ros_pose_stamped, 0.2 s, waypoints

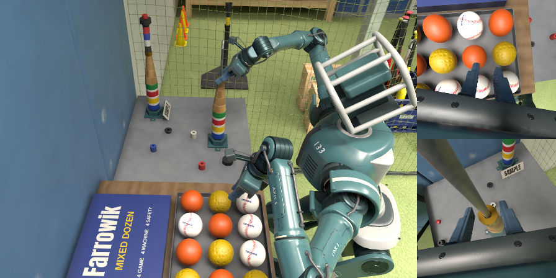R 485 -276 331, 70 -1 -71, -2 -100 0, 43. L 345 249 295, 42 -6 -91, -13 -99 0, 24. Base. Camera 305 870 1030, 14 -74 -66, -98 -21 2
right_pose: {position: {x: 0.4854, y: -0.2757, z: 0.3309}, orientation: {x: 0.925, y: -0.012, z: 0.380, w: 0.003}}
right_gripper: {position: 0.0431}
left_pose: {position: {x: 0.3446, y: 0.2488, z: 0.2948}, orientation: {x: 0.974, y: -0.065, z: 0.214, w: 0.015}}
left_gripper: {position: 0.0245}
base: {forward: 0.0000, left: 0.0000, turn_left: 0.000}

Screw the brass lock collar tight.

right_pose: {position: {x: 0.4864, y: -0.2737, z: 0.3309}, orientation: {x: 0.909, y: 0.175, z: 0.371, w: -0.075}}
left_pose: {position: {x: 0.3448, y: 0.2490, z: 0.2944}, orientation: {x: 0.975, y: -0.064, z: 0.214, w: 0.014}}
base: {forward: -0.0002, left: -0.0001, turn_left: 0.000}
